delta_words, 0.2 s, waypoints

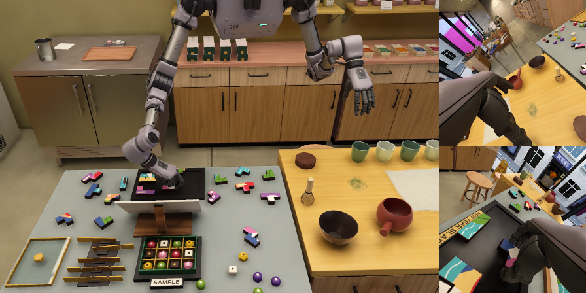R -213 928 1063, 0 100 0, 100 0 4, 49, tips 14 13 124, 23 78 125, 5 77 126, -12 43 56, -28 40 51. L 499 642 1195, 0 100 0, -20 0 98, 96, tips 15 12 123, 26 -105 124, 5 -106 125, -16 -106 122, -40 -102 103. Base. Camera 953, -1 57 82, 100 1 0

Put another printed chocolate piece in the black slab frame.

R up 6 open 6t500497500i500503500m500503500r500500502l500500501 L right 0 B500500500
